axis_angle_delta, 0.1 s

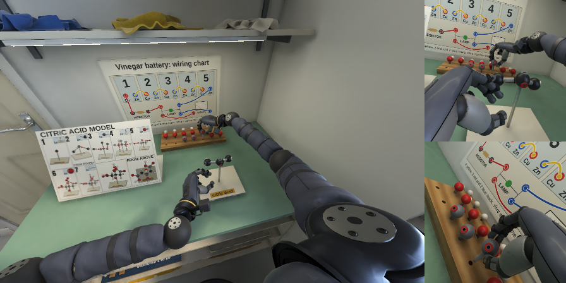R 755 -338 95, 40 14 -90, 79 44 42, 25, tips 15 25 124, 24 65 125, 6 66 125, -10 43 56, -22 42 51. L 421 -197 119, 22 -82 -53, -93 -1 -36, 19, tips 15 -29 124, 24 -63 125, 6 -63 125, -10 -40 66, -21 -39 59. Base. Head -30 39. Camera 125 -43 583, 67 -38 -63, -49 -87 0

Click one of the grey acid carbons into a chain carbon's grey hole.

right position: 0.0 0.0 0.0; gripper: 1.1; thumb: 0.0 0.9 -0.2; index: 0.0 -0.3 -0.1; middle: 0.0 -0.5 -0.2; ring: 0.0 0.0 0.0; little: 0.1 -0.1 0.0
left position: -0.6 -0.7 -0.6; rotation: 0.16 0.99 -0.02 3.4; gripper: 2.1; thumb: 0.0 0.2 0.0; index: 0.0 -0.2 0.0; middle: 0.0 -0.2 0.0; ring: 0.0 0.0 0.0; little: 0.0 0.0 -0.1
base: 0.0 0.0 0.0
